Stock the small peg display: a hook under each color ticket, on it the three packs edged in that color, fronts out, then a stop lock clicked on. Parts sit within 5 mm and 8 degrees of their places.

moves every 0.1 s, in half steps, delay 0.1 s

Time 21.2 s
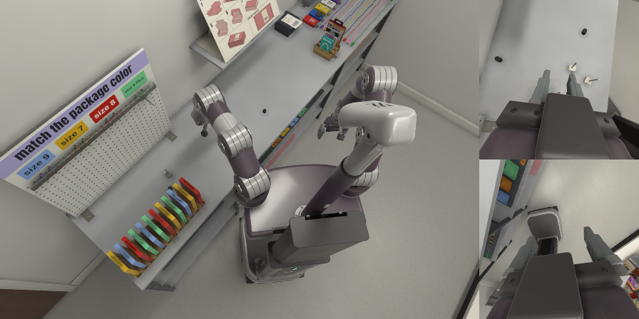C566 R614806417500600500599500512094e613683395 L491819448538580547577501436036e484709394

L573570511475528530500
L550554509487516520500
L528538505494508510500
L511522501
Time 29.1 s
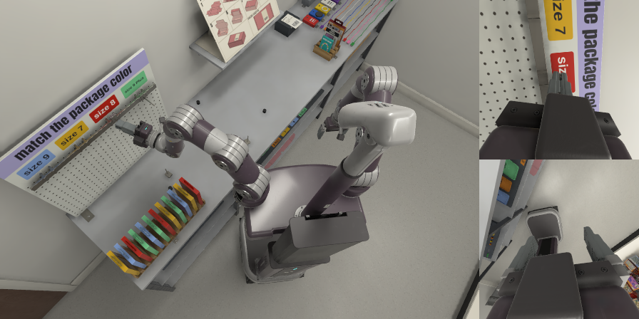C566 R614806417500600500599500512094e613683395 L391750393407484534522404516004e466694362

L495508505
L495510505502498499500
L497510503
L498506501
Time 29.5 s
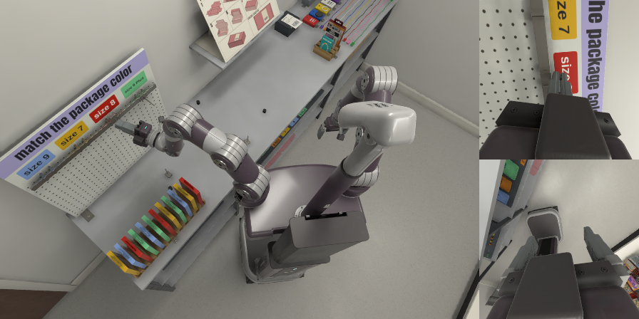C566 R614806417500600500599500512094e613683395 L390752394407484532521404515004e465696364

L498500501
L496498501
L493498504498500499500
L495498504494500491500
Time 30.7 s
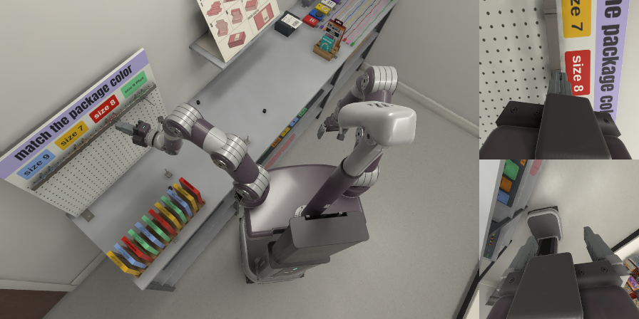C566 R614806417500600500599500512094e613683395 L388758395406495533513403522004e465695364

hold
hold
L503498497500500500532
hold
hold
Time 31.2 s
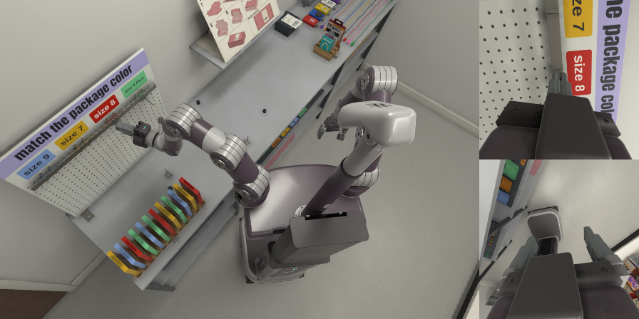C566 R614806417500600500599500512094e613683395 L388758395406494533514403522011e464697364

hold
L510498491
L527496478
L552502469498502499500
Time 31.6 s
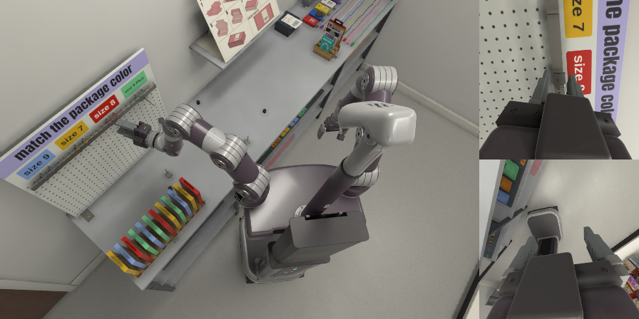C566 R614806417500600500599500512094e613683395 L389758395406494533514403522036e465697364

L578512468489506497500
L596530486478510496500
L601548520465516493500
L601560545456520491500
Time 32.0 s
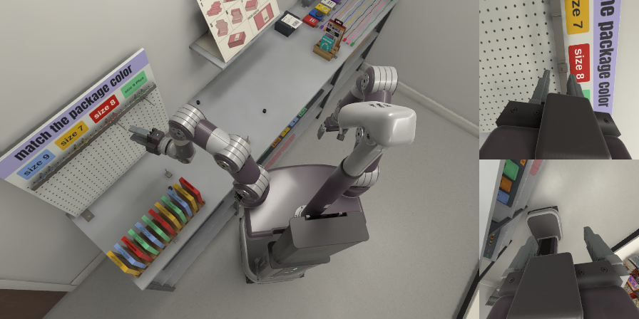C566 R614806417500600500599500512094e613683395 L404762390407500537512405530036e468694363

L601566551454524490500
L601566551454526490500
L603566551454528490500
L604566548454530490500
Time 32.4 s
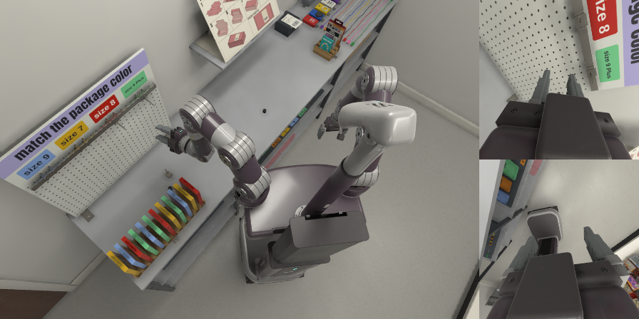C566 R614806417500600500599500512094e613683395 L426776400415521548513419557036e476695372

L606568546454532492500
L607568543454534492500
Re499500498 L608568539454536492500e558506553
L609566537455536494500
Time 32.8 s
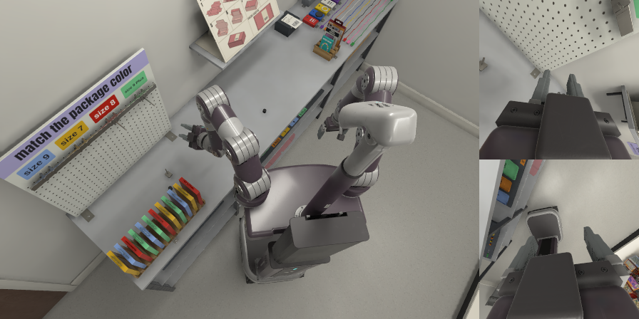C566 R614806417500600500599500512094e613683395 L448791411429544555524441577036e487696383

L611566534457536493500
L612566532457536493500
L614564529459538493500
L613562527459538493500
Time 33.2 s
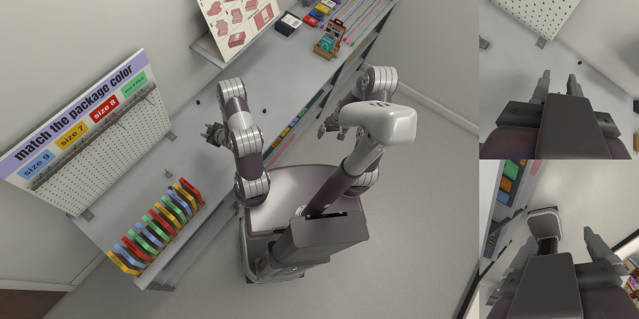C566 R614806417500600500599500512094e613683395 L472805418446565553543467584036e502698393

L615562525461538494500
L614562523463538493500
L615560519462538492500
L613558519464538491500
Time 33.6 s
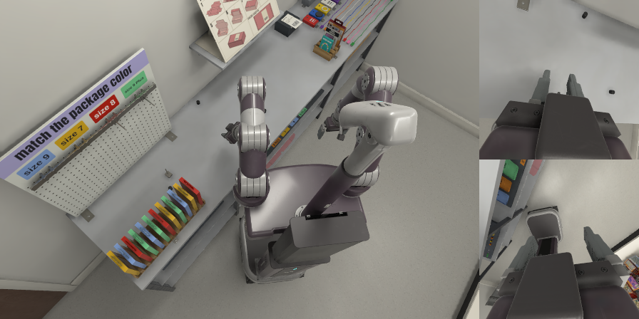C566 R614806417500600500599500512094e613683395 L496819424462581544565489576036e518702399

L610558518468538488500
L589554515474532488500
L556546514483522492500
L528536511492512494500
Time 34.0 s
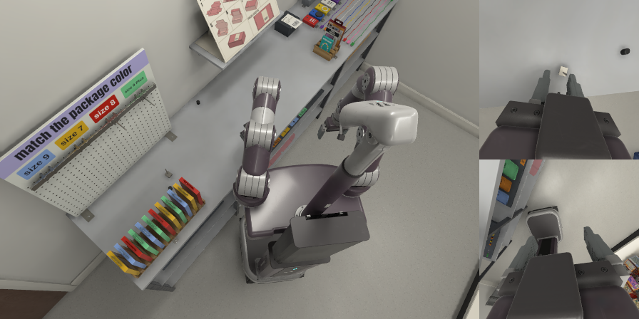C566 R614806417500600500599500512094e613683395 L518832428478592531581500558036e530709403

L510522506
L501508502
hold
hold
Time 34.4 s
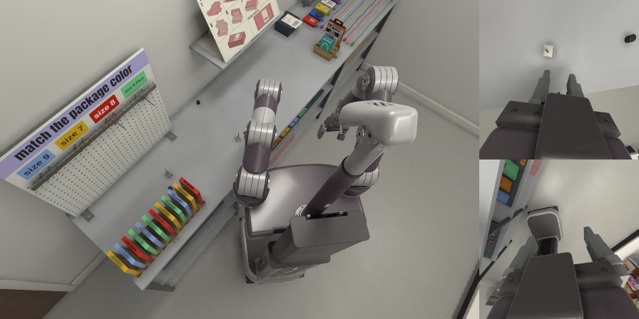C566 R614806417500600500599500512094e613683395 L521837430481594529584500554036e531714405

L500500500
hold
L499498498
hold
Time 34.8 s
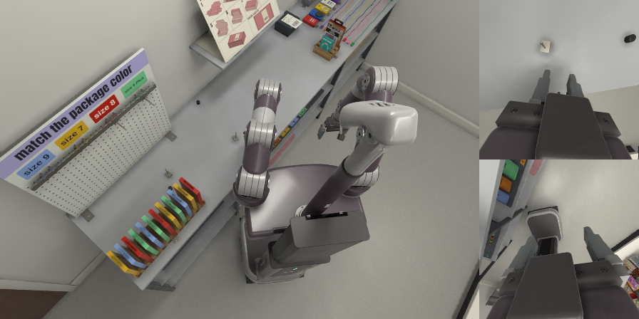C566 R614806417500600500599500512094e613683395 L521838430482594529584500554036e531714405

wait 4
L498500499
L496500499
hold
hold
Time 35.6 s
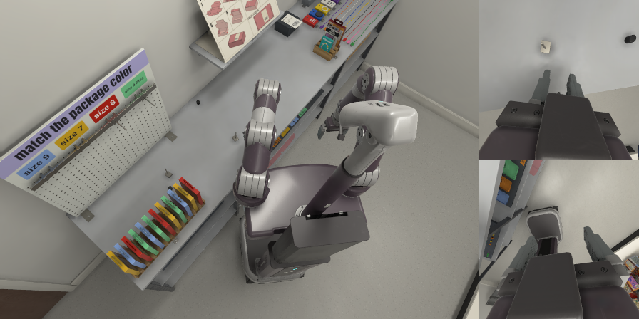C566 R614806417500600500599500512094e613683395 L521838430482594529584500554036e530714405

hold
L484496502
L465494507
L445492513
L434490516
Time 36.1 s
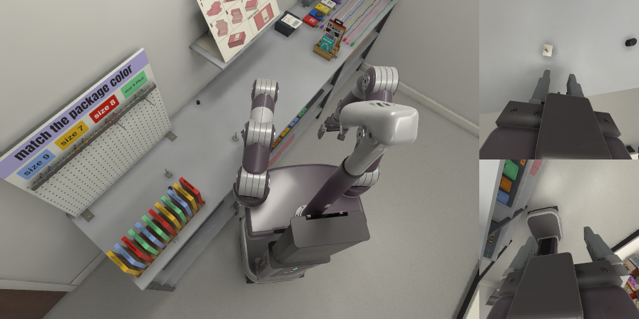C566 R614806417500600500599500512094e613683395 L517837431482594529584500554036e527713406

L445496513500498500500
L465506509
L483508507
L492506502501500502500
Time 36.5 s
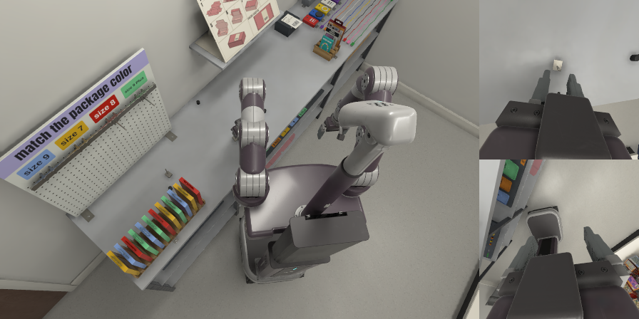C566 R614806417500600500599500512094e613683395 L506837434482594529584499554036e517714406

hold
hold
hold
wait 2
L499516504
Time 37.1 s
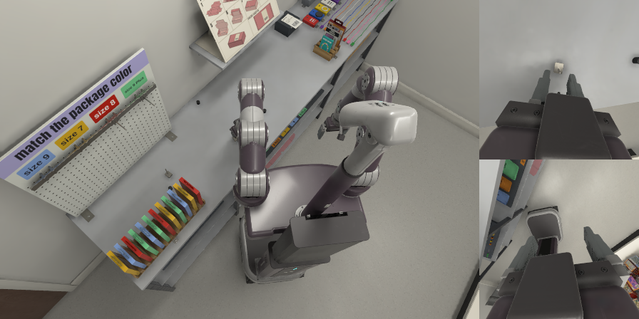C566 R614806417500600500599500512094e613683395 L505838435481594529584500554036e516715407

L496534509
L493546512500502500500
L492548515
L492538510
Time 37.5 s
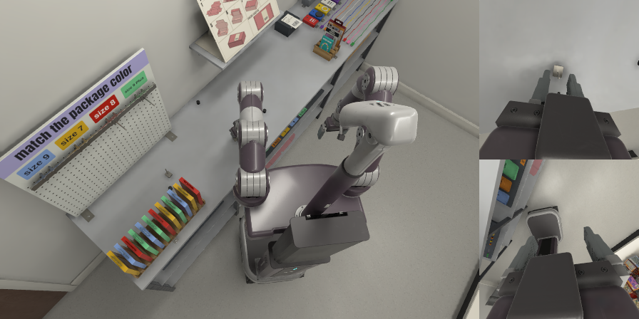C566 R614806417500600500599500512094e613683395 L504845437481594529584500554036e516721409

L495522504
L498508501
hold
hold
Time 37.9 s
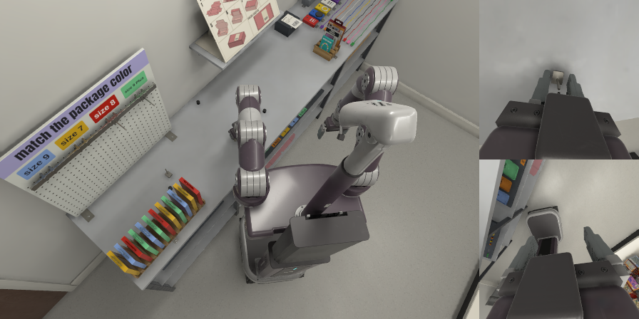C566 R614806417500600500599500512094e613683395 L503851439482594529585500553036e515727410

L499498498500500500464
hold
hold
hold
